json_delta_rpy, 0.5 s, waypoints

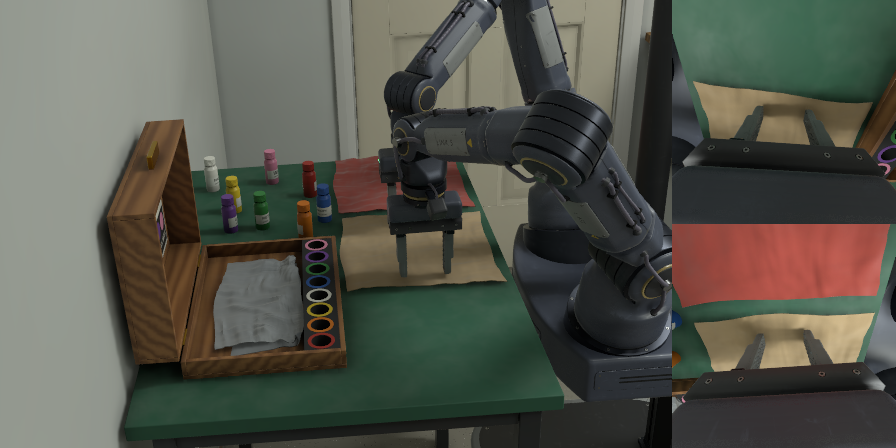R 355 -105 22, 0 0 -100, -100 -1 0, 56. L 357 86 23, -1 0 -100, 100 1 -1, 59. Base. Camera 508 1302 734, -1 -89 -46, -100 4 -6

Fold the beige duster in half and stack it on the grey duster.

{"right": {"position": {"x": 0.3, "y": 0.7, "z": -11.3}, "rotation": {"roll": 0.0, "pitch": 0.0, "yaw": -0.1}}, "left": {"position": {"x": 0.1, "y": -0.1, "z": -11.8}, "rotation": {"roll": -0.1, "pitch": 0.0, "yaw": -0.1}}, "base": {"forward": 0.0, "left": -0.1, "turn_left": 0.0}}
